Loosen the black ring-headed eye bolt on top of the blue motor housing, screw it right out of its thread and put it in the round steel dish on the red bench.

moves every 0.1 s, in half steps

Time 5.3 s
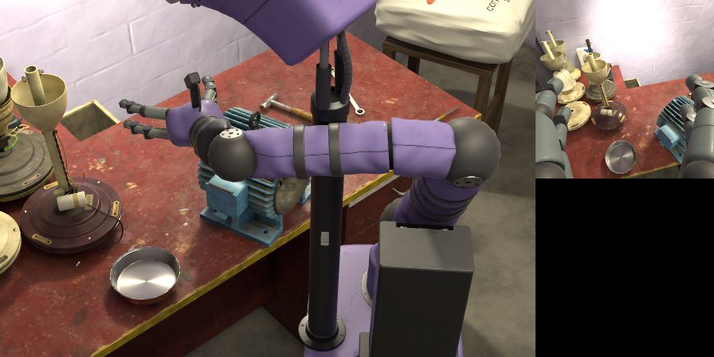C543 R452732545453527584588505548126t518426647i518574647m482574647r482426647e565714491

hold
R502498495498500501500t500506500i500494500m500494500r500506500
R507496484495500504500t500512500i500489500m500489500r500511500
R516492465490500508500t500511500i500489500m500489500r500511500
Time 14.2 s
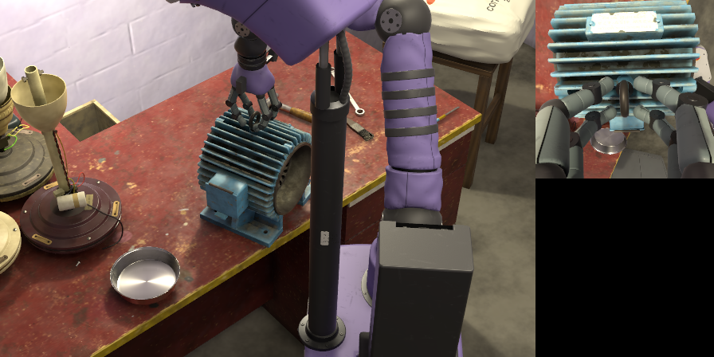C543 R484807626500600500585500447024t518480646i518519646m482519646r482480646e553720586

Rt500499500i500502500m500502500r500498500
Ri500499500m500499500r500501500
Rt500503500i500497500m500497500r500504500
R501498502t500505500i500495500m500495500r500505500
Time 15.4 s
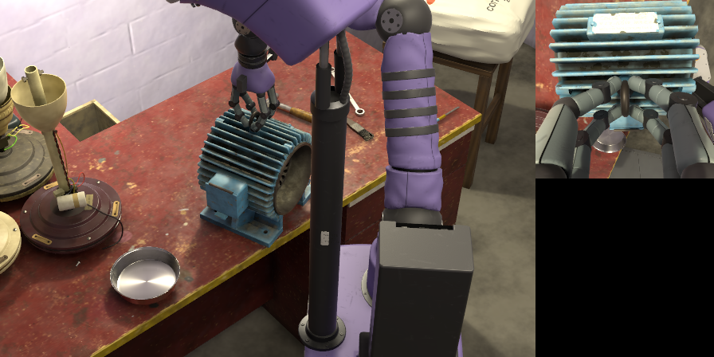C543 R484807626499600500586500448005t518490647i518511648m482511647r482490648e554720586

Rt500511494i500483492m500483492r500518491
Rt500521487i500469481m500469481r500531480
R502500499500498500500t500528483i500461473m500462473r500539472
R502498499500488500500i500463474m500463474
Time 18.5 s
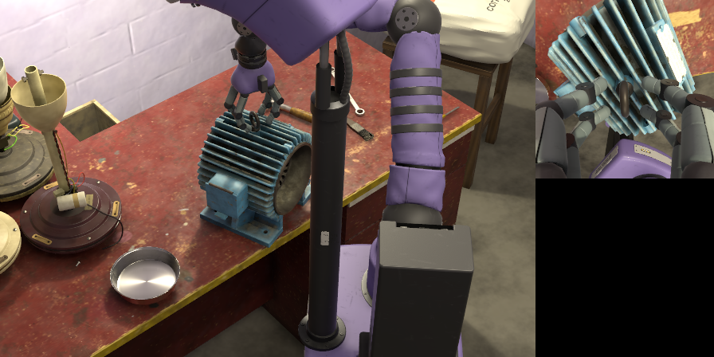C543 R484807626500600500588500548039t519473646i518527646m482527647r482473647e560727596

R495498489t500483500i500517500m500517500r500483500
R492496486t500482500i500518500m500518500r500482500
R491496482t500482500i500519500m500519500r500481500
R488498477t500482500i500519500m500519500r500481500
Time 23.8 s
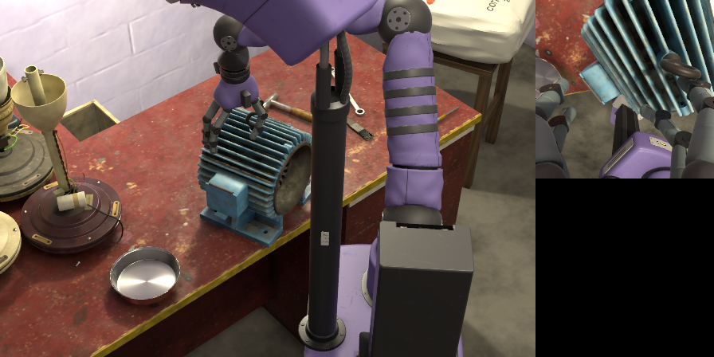C543 R477805613500600500587500549117t518432647i518565648m482525647r482433646e555724592

R496500536
R480500530
R469498519
R465498504
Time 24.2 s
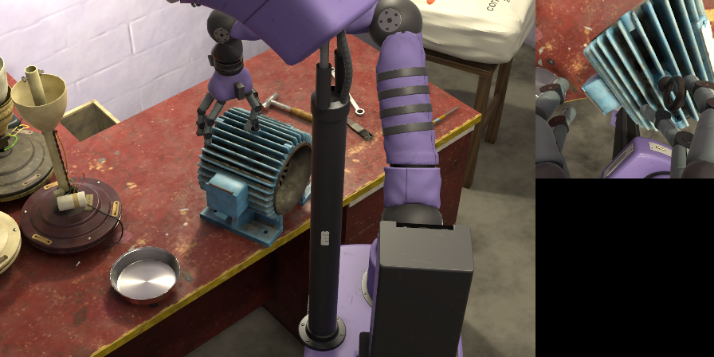C543 R472805619500600500587500548122t518432647i518570646m482525647r482433646e551728596

R466498486
R476498473
R488500466
R503500464
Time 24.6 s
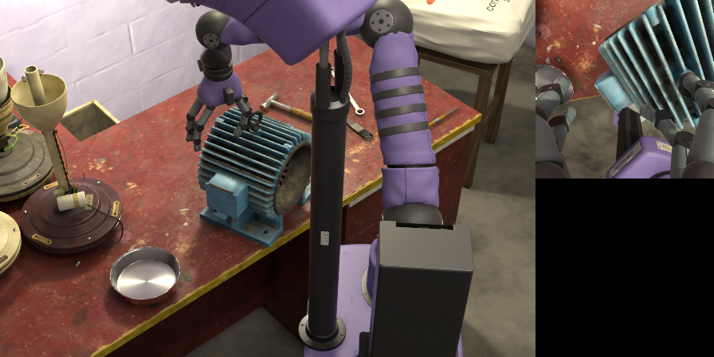C543 R468805613500600500587500549121t518432647i518570646m482525647r482433646e547728595

R517498469
R531498481
R537500495
R535500511
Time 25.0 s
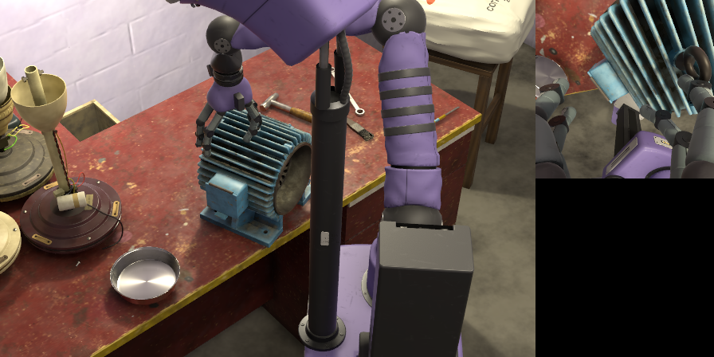C543 R473805610500600500587500549117t518432647i518565648m482525647r482433646e552724592

R528498525
R512498534
R496500536
R482500529
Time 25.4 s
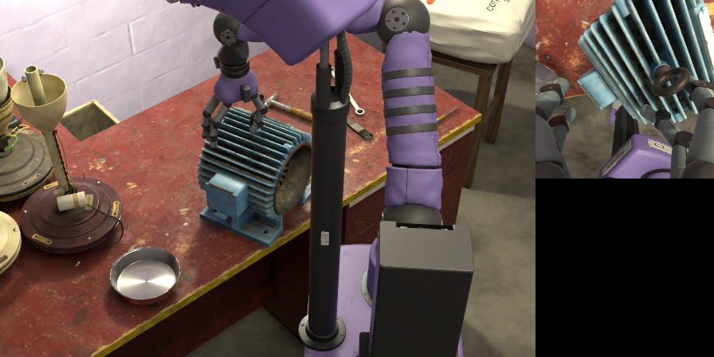C543 R476805617500600500587500548120t518432647i518568647m482525647r482433646e554726594

R471500519
R465498504
R466498490
R475498476
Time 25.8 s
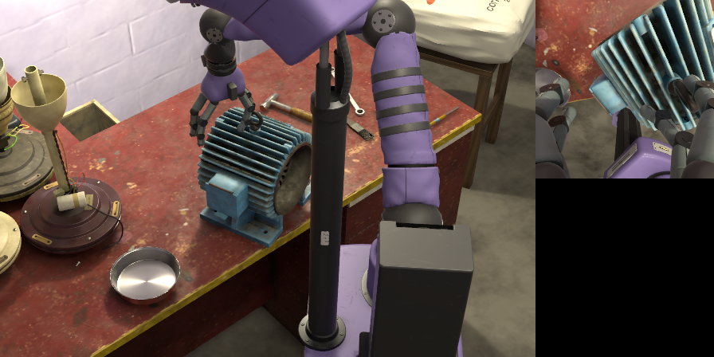C543 R469805617500600500587500549123t518432647i518571646m482525647r482433646e548729596

R486500467
R502498462
R516498465
R530498479
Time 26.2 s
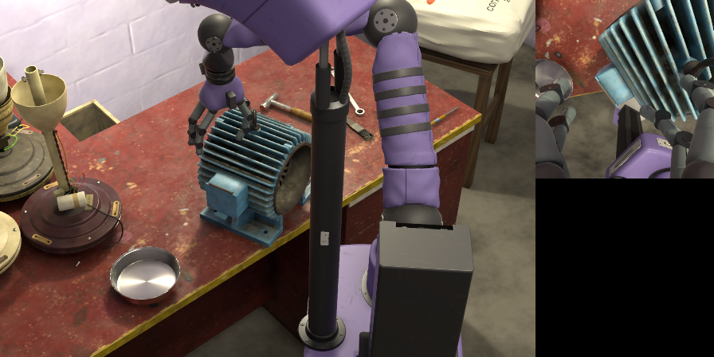C543 R469805611500600500587500549119t518432647i518567647m482525647r482433646e549726593

R536500494
R535500511
R528498525
R514500533
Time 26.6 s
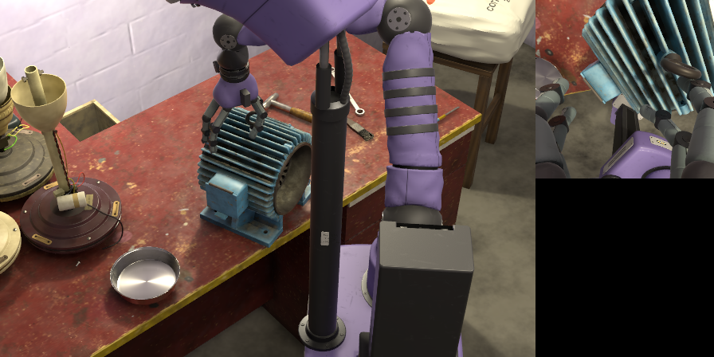C543 R476804613500600500587500549117t518432647i518565648m482525647r482433646e555724592

R499500535
R483500531
R472498522
R466498506
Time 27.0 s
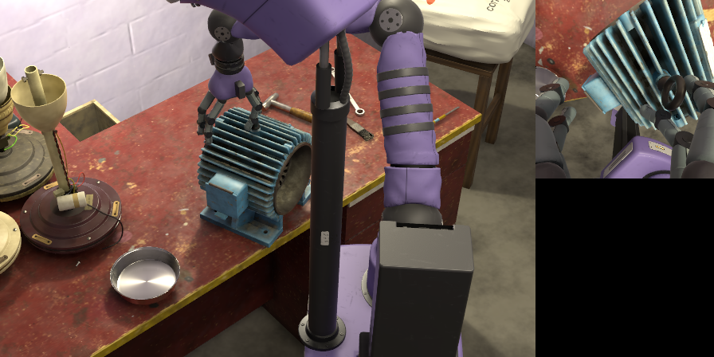C543 R472804619500600500587500549122t518432647i518570646m482525647r482433646e552728596

R466500490
R473500477
R484498467
R500498463
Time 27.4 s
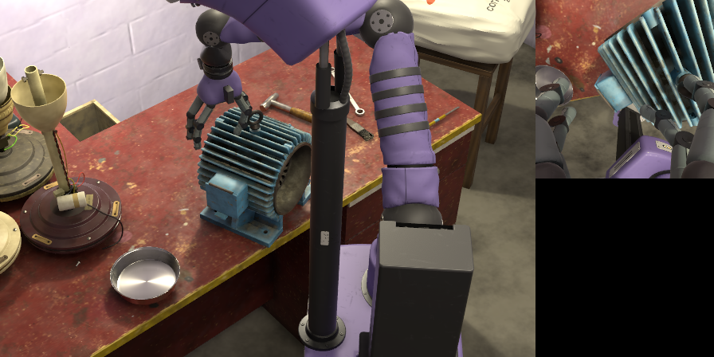C543 R468804614500600500587500549122t518432647i518570646m482525647r482433646e547728596

R514498466
R528498478
R535500490
R523500497
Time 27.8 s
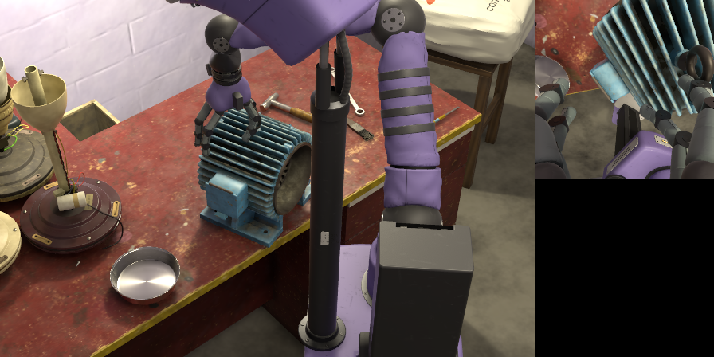C543 R473804610500600500587500549117t518432647i518565648m482525647r482433646e552724592

hold
hold
R514498512
R523498523
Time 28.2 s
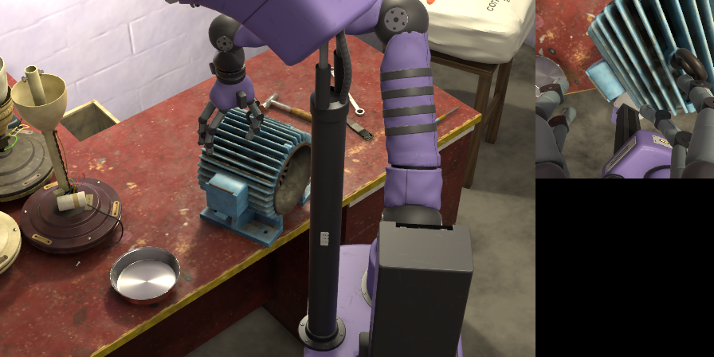C543 R475804611500600500587500549117t518432647i518565648m482525647r482433646e553724592

R517500532
R502500536
R485498532
R473500524
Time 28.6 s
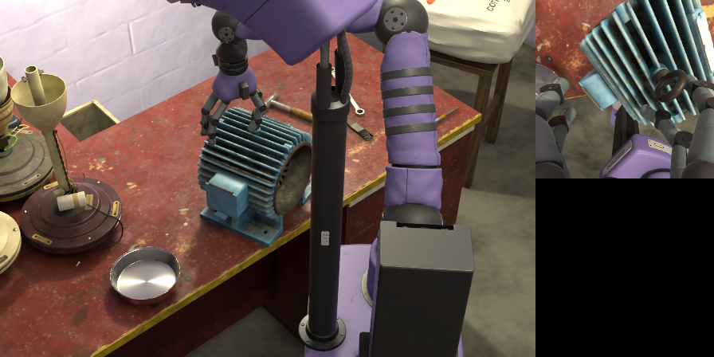C543 R475804618500600500588500548120t518432647i518568647m482525647r482433646e554726595

R464500508
R465498493
R471498477
R483498468
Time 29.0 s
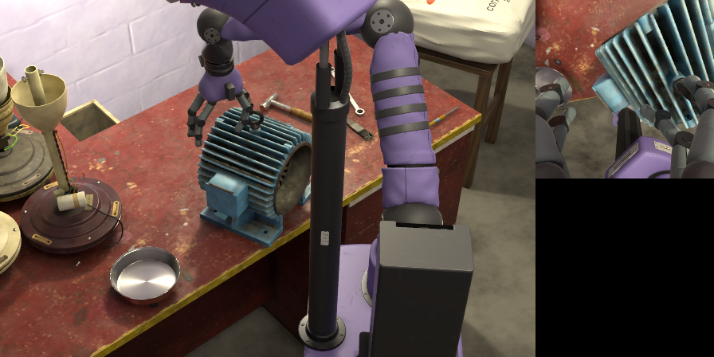C543 R468804616500600500587500549123t518432647i518571646m482525647r482433646e548729596

R500498463
R513498464
R527500476
R536500492
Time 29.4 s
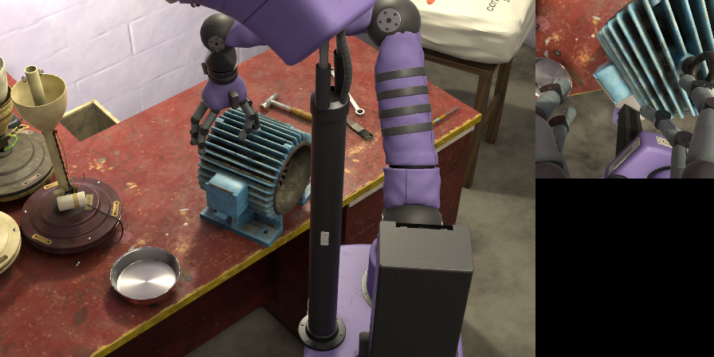C543 R471804610500600500587500549118t518432647i518566647m482525647r482433646e550725593

R535498507e529486486
R530498520
R517500532
R505500537
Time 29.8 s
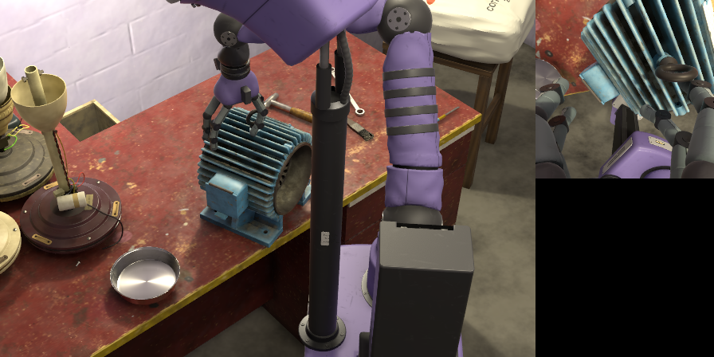C543 R476804615500600500587500549118t518432647i518566647m482525647r482433646e555724592

R488500533
R472500522
R464500508
R465498495
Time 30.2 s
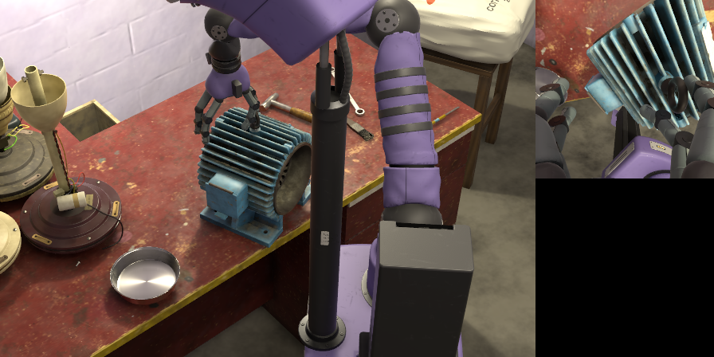C543 R471804619500600500587500549122t518432647i518570646m482525647r482433646e550728596

R472498479
R481498469
R496498465
R511500465
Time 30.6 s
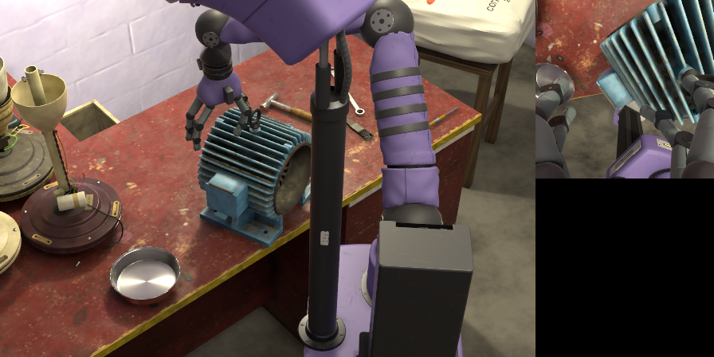C543 R468804613500600500587500549121t518432647i518569646m482525647r482433646e547727594

R526500474
R536498487
R536498504
R531498517
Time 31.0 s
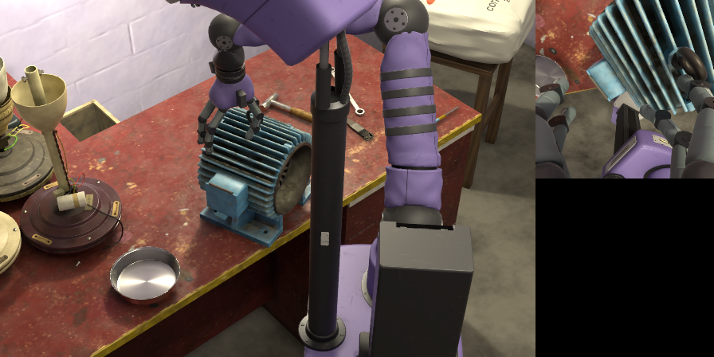C543 R475803611500600500587500549116t518432647i518564648m482525647r482433646e553724591

R519500531
R505500537
R488500533
R476500525
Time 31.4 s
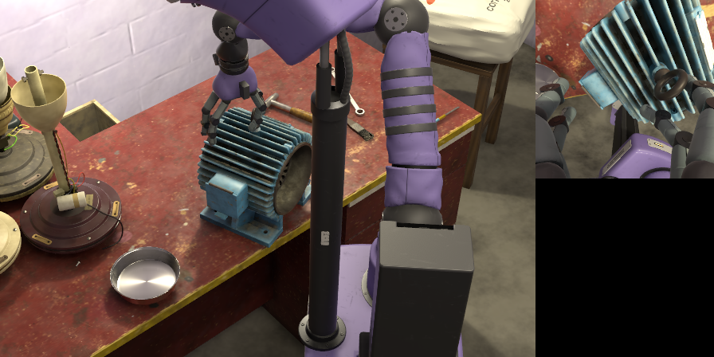C543 R475804618500600500587500549121t518432647i518569647m482525647r482433646e554726594

R465498510
R464498497
R470498480
R481500469
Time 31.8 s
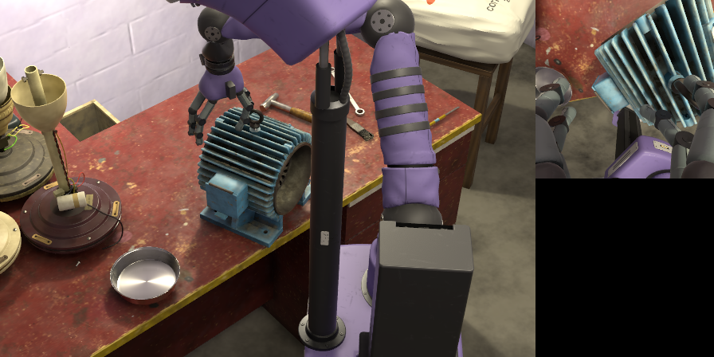C543 R468803616500600500587500549123t518432647i518571646m482525647r482433646e548728596

R494500466
R509498464
R525498472
R535498485
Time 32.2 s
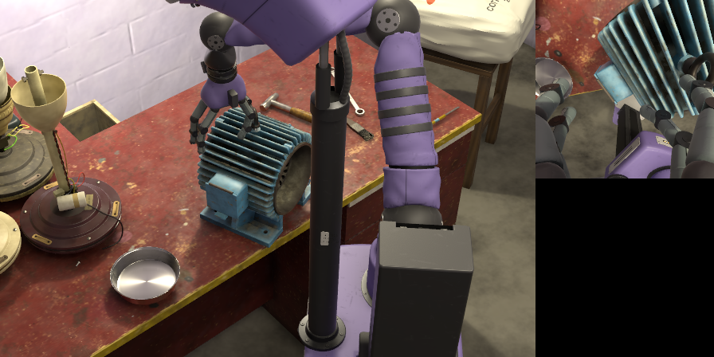C543 R471803610500600500587500549118t518432647i518566647m482525647r482433646e550725592

R536498503
R531500517
R521500530
R508500536
